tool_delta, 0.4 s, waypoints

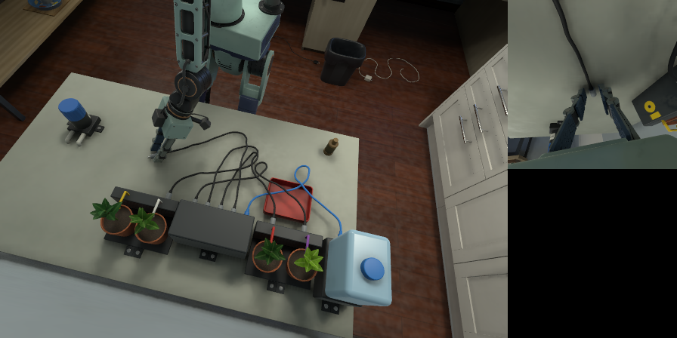R -235 678 392, -47 86 -18, 36 1 -93, 31. Base. Camera 703, 7 89 45, 100 -8 0

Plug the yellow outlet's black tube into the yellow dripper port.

R500500500500500500469 B500500500
